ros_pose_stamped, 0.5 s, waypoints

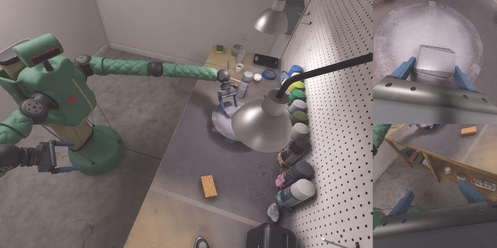R 590 -459 251, 51 57 -65, 70 -71 -7, 110. L 1187 214 92, 45 -49 -74, -73 -68 0, 93. Camera 1128 -675 985, -15 59 -80, 95 31 5
right_pose: {position: {x: 0.5900, y: -0.4588, z: 0.2507}, orientation: {x: -0.846, y: -0.328, z: -0.377, w: 0.188}}
right_gripper: {position: 0.1100}
left_pose: {position: {x: 1.1868, y: 0.2138, z: 0.0920}, orientation: {x: 0.856, y: -0.374, z: 0.327, w: 0.144}}
left_gripper: {position: 0.0929}

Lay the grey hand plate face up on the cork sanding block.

right_pose: {position: {x: 0.7526, y: -0.3541, z: 0.2283}, orientation: {x: -0.790, y: -0.461, z: -0.356, w: 0.193}}
left_pose: {position: {x: 1.1452, y: 0.1168, z: 0.1247}, orientation: {x: 0.796, y: -0.486, z: 0.323, w: 0.162}}
left_gripper: {position: 0.0830}
